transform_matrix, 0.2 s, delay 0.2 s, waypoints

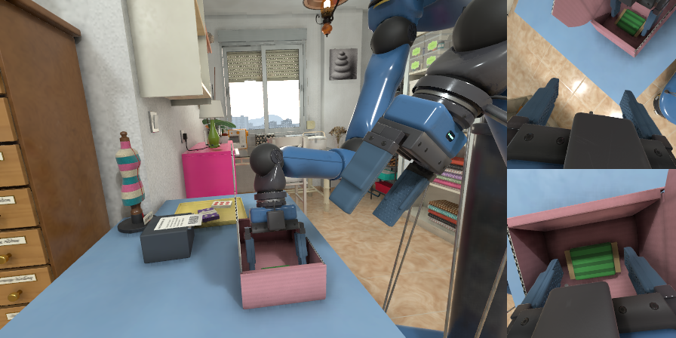R 551 -8 29, 6 34 -94, 99 -17 0, 94. L 498 175 215, 49 -21 -85, -86 -28 -43, 94. Base. Camera 702 398 325, -26 -94 -20, -96 28 -6
right matrix: 0.162 0.985 0.056 0.551 0.926 -0.171 0.337 -0.008 0.341 -0.003 -0.940 0.029; gripper: 0.094
left matrix: 0.150 -0.860 0.488 0.498 -0.936 -0.282 -0.209 0.175 0.317 -0.425 -0.848 0.215; gripper: 0.094
base: 0.000 0.000 0.000

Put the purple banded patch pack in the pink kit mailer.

right matrix: 0.279 0.952 0.125 0.537 0.900 -0.305 0.310 -0.021 0.334 0.026 -0.942 0.106; gripper: 0.078
left matrix: 0.150 -0.860 0.488 0.498 -0.936 -0.282 -0.209 0.174 0.317 -0.426 -0.847 0.215
